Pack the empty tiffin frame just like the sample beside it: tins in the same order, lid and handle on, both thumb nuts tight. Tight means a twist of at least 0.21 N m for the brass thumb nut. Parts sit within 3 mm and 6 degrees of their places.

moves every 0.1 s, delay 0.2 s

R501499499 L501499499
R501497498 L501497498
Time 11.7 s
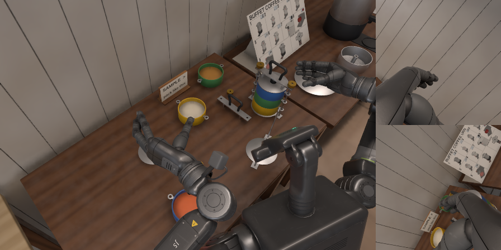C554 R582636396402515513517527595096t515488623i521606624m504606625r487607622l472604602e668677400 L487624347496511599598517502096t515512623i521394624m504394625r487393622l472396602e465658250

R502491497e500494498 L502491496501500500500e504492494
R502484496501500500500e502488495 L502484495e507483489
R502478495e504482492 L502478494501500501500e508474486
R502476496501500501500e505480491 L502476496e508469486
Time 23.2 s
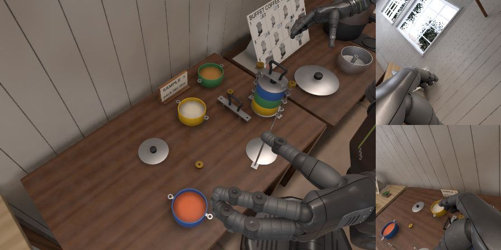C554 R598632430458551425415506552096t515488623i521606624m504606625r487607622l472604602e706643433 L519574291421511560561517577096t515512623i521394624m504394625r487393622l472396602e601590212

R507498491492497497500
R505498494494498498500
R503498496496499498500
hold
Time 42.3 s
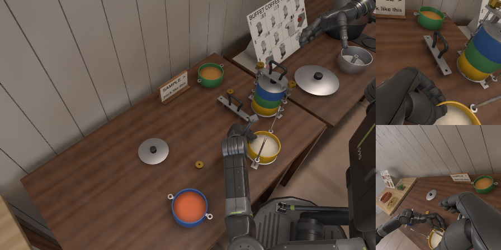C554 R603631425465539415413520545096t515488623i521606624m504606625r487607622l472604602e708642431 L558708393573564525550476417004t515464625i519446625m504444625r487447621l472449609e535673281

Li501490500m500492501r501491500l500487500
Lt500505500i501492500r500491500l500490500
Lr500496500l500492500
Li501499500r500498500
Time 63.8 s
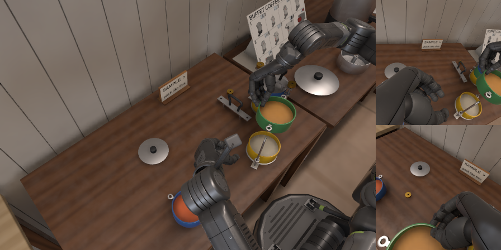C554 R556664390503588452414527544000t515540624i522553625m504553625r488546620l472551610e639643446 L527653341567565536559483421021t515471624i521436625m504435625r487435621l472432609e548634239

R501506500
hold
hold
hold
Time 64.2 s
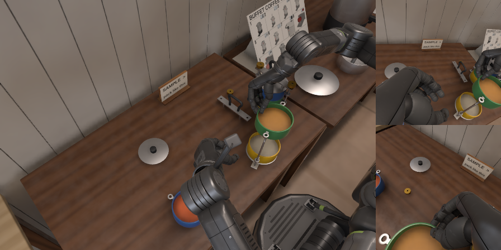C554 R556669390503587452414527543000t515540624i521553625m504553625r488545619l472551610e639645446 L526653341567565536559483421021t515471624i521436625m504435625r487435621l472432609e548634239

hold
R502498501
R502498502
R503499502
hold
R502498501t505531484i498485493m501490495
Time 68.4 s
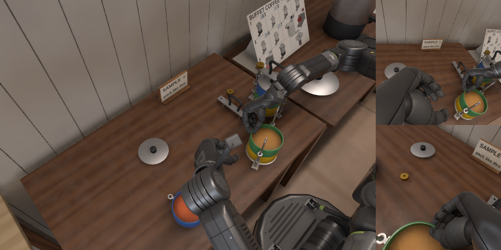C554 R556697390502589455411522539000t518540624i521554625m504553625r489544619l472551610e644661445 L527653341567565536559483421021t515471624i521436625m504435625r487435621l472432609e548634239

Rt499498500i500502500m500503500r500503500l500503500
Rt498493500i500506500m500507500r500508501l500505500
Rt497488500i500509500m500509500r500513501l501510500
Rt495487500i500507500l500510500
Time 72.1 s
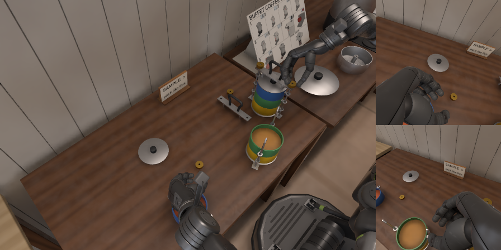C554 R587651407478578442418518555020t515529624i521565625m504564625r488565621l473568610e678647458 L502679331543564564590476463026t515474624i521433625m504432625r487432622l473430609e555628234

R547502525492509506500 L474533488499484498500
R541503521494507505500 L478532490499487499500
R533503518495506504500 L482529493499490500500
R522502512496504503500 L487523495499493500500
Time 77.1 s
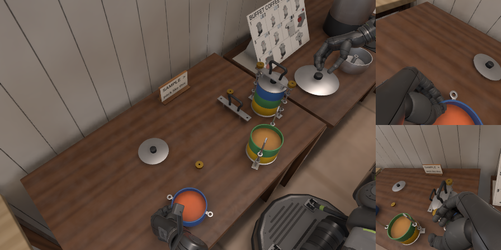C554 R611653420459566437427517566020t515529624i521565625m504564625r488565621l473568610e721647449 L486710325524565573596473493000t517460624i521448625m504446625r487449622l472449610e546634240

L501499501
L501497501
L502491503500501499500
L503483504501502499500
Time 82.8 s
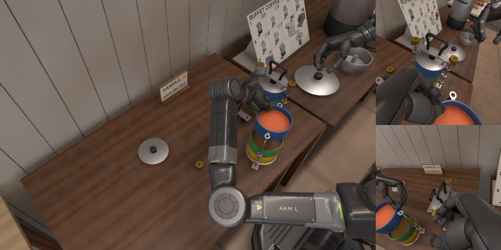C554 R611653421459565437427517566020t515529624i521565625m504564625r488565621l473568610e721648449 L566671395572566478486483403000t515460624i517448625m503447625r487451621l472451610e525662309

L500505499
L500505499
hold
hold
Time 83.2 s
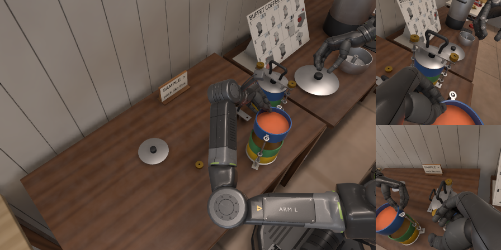C554 R611653421459565437427517566020t515529624i521565625m504564625r488565621l473568610e721648449 L566674396572566478485483403000t515460624i517448625m503447625r487451621l472451610e525663309

hold
L501510499500500501500
L501521499i502518492r500501500
L501525498
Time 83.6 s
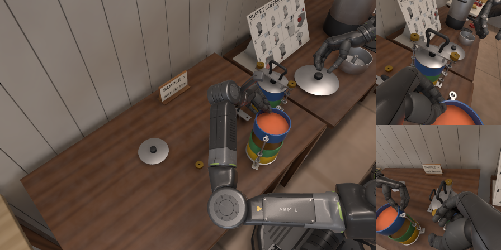C554 R611653421459565437427517566020t515529624i521565625m504564625r488565621l473568610e721648449 L566676396572566478486483402000t515460624i517448625m503447625r487451621l472451610e525664308

L500519499
L501513499t505467482i498514493e501503497
L501509498
hold
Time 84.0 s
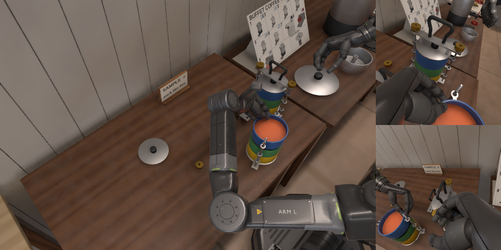C554 R611653421459565437427517566020t515529624i521565625m504564625r488565621l473568610e721648449 L566685396572566478486483402000t517460624i522448625m503447625r487450621l472451610e526668307

hold
L500499499t504468483i499516493
hold
hold
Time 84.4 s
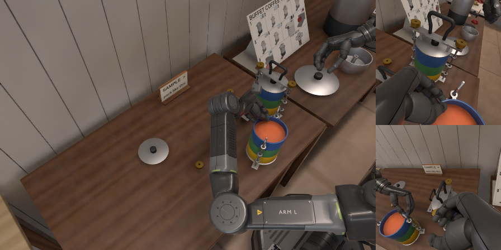C554 R611653421459565437427517566020t515529624i521565625m504564625r488565621l473568610e721647449 L566686395571567478486483402000t517459624i523448625m503447625r487451621l472451610e526668306

L501499499500500500500t502483493i493508496m501504498
Lt500499500i496501500m500500501
Lt500501500i498499500m500499500r500499500l500499500
Lt500501500i500498500m500498500r500498500l500498500
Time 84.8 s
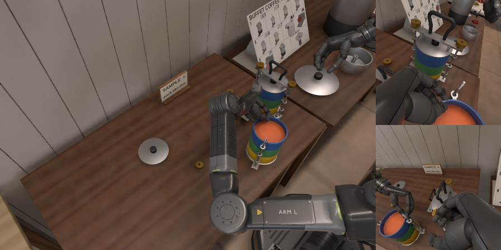C554 R611653421459565437427517566020t515529624i521565625m504564625r488565621l473568610e721647449 L566686396571567478486483402000t517461624i525448625m504447625r487451621l472451610e526668306

Lt500501499i500497499m500498499r500497500l500497500
Lt500502500i500497500m500497500r500496500l500496500
L500499499t499509500i499491500m500491500r500489500l500490500
Lt498510500i499491500m500491500r501491500l500487500
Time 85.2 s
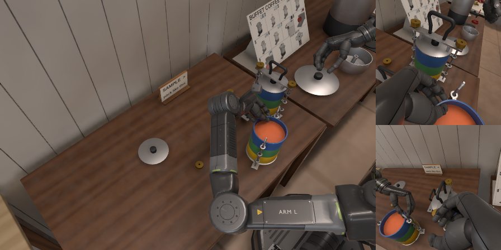C554 R611653421459565437427517566020t515529624i521565625m504564625r488565621l473568610e721647449 L566686395571567478486483403003t517463624i525445625m503444625r487448621l472448609e526668306

Lt498509500i497493500r500490501l500490500
Lt498507500l500493500
Lt497505501
Lm501500501
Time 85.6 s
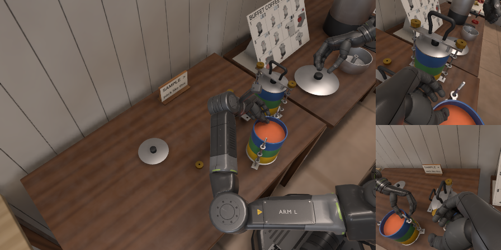C554 R611653421459565437427517566020t515529624i521565625m504564625r488565621l473568610e721647449 L566686396571567478486483403021t516472624i522436625m503436625r487436622l472435609e526668307

Li499499500
Lt497502500
R500499499
hold
L500495498t497501500
L500487498
L500476499501500500500t499499500
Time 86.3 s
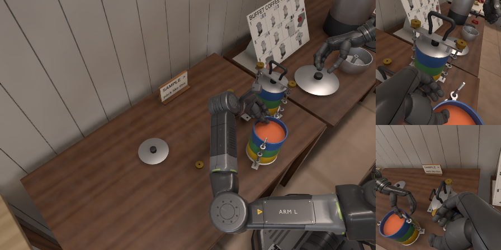C554 R611653421459565437427517566020t515529624i521565625m504564625r488565621l473568610e721648449 L566686396571567478486483403023t516473624i521435625m504435626r487435622l472433610e526668307

L500468499t501498500
L501465499
L501468499t501498500
L500475499t501499500
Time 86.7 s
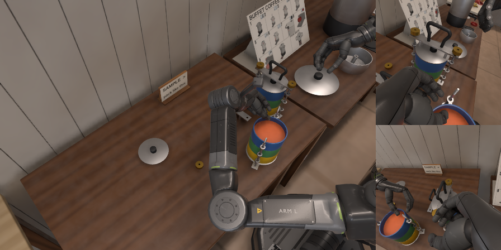C554 R611653421459565437427517566020t515529624i521565625m504564625r488565621l473568610e721647449 L566676395571567478486484402022t514473624i521435625m504435626r487435622l472433610e525663308

L500482499
L500490499
L500495499
hold
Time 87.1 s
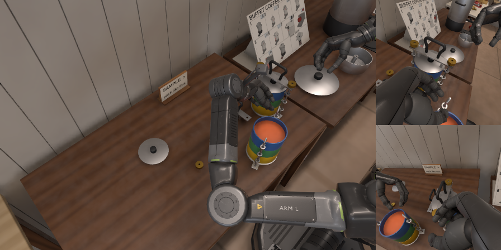C554 R611653421459565437427517566020t515529624i521565625m504564625r488565621l473568610e721647449 L566666395571567478486483402021t515471624i521435625m504435626r487435622l472433610e524660310

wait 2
Lt500501501i500498501m500500499
Lt500509502i499488503m500507494r501504497l501501499
Lt500524502i497474502m501519477r502519484l504512494
Lt500534499i495466498m501520461r503526463l507524480
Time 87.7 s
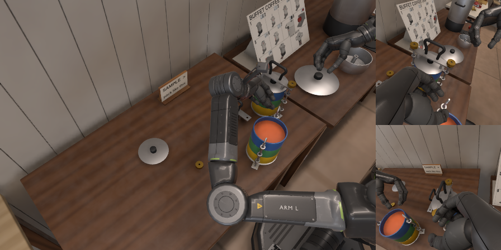C554 R611653421459565437427517566020t515529624i521565625m504564625r488565621l473568610e721647449 L566666395571567478486483402024t515474625i521431627m504437624r487436621l472434609e524660310

Lt500532497i495472496m502512463r502519453l506526462
Lm501501475r501507465l505514461
Lm500500488r500499482l501502473
Lm500500493r500498495l500499487
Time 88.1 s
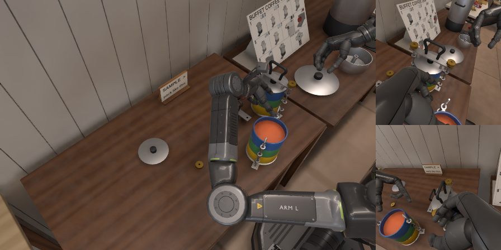C554 R611653421459565437427517566020t515529624i521565625m504564625r488565621l473568610e721647449 L566666395571567478486483402069t515510624i515396624m506456581r490462573l480462573e524660310

Lr500499497
Ll500500498
Ll500500499
hold
hold
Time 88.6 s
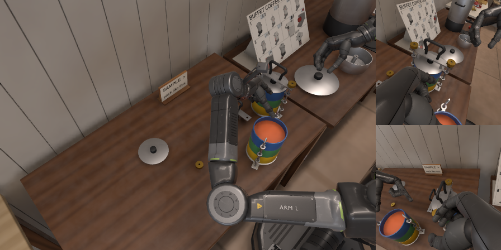C554 R611653421459565437427517566020t515529624i521565625m504564625r488565621l473568610e721647449 L566666395571567478486483402071t515512623i515396624m506456574r490460567l479461560e524660310

hold
L492502497501498501500t500492501i500504501
L481505495501495502500t500486501i500509501
L468509493502491503500t500484501i500512501e498498479
L458512492503489504500t500487500i500507499e498498474
L452514490503487504500t500487500e499499472
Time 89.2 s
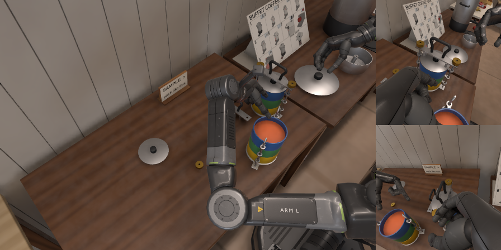C554 R611653421459565437427517566020t515529624i521565625m504564625r488565621l473568610e721647449 L559668395571569484493485401053t515500624i515407627m506456574r490460567l479461560e524660305

L451515490503487504500t500487500i500505499
L450515490503486505500t500494500i500511500
L450515490503486505500t500496500i500512500
L450514490503486505500t500498500i500505500
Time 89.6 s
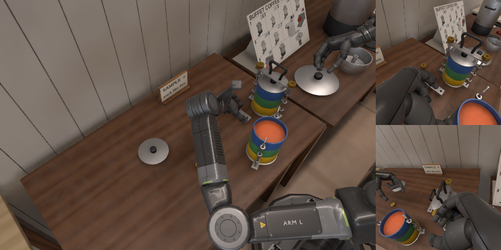C554 R611653421459565437427517566020t515529624i521565625m504564625r488565621l473568610e722647449 L538675391568573500512489401035t515485624i515415626m506456574r490460567l479461560e524660294

L450515490503487505500i500504500
L451515490504487505500t500502500i500501500
L451516490503486505500t501493499i501511498m500500499r500499498l500500499
L451515491503486505500t500499500i500501500m500500501r500499499e501499491
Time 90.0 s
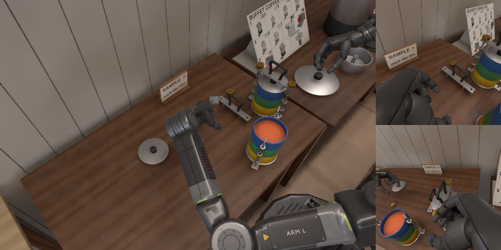C554 R611653421459565437427517566020t515529624i521565625m504564625r488565621l473568610e722647449 L517682388561577516532495405030t515484624i515422626m506456574r490460567l479461560e525661288

L451514491503486505500t500492499i500507499m500500499
L452514491503486505500t500502501i499496501m500500501r500500501
L454516492503487505500
L457516493503488504500
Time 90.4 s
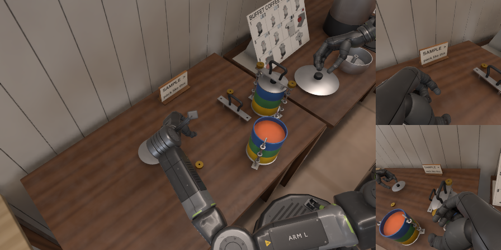C554 R611653420459565437427517566020t515529624i521565625m504564625r488565621l473568610e722647449 L496688385552580531550501413022t515479624i515428625m506456574r490460566l479461559e525662285

L462516493503490504500t500501500
L466517494502491503500
L469518494501493503500
L473518496501494502500
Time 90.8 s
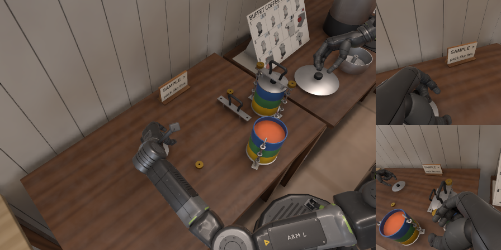C554 R611653420459566437427517566020t515529624i521565625m504564625r488565621l473568610e722647449 L478696382542581541562507422027t515482625i515424626m506456575r490460566l479461559e526664287

L476517496501495502500
L481513497501497502500
L486509497501498502500
L494504499500498501500
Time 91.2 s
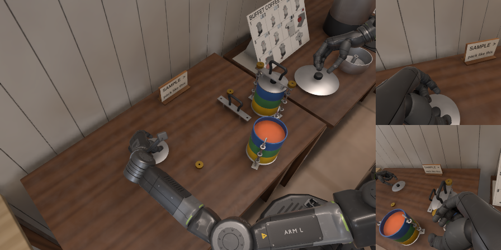C554 R611653420459566437427517566020t515529624i521565625m504564625r488565621l473568610e722647449 L468703381537581545567510426027t515482625i515424626m506456575r490460566l479461559e526667293

hold
hold
L501498499
hold
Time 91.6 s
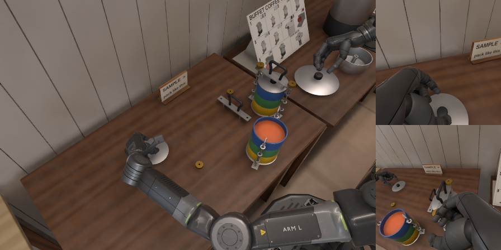C554 R611653420459565437427517566020t515529624i521565625m504564625r488565621l473568610e722647449 L466705381536581546568510428027t515482625i515424626m506456575r490460566l479461559e526667294

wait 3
L502499500
hold
L501499500
hold
hold
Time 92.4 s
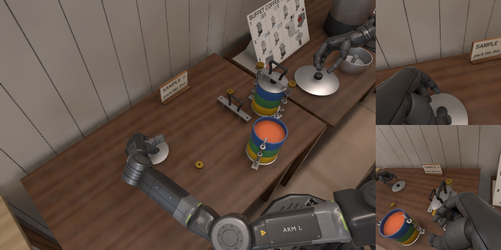C554 R611653420459565437427517566020t515529624i521565625m504564625r488565621l473568610e722647449 L466705381536581546568510428027t515482625i515424626m506456575r490460566l479461559e526667294

L500505500
L500512500
L500516500
L500515500
L501513500
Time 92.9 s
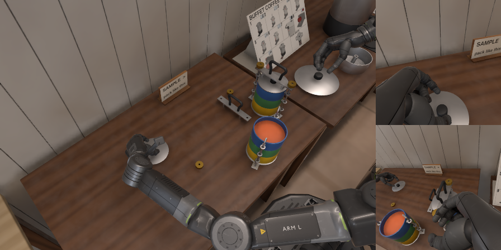C554 R611653420459565437427517566020t515529624i521565625m504564625r488565621l473568610e722647449 L466709381536581546568510428027t515482625i515424626m506456575r490460566l479461559e527669296

L501510499
L501505499
hold
hold
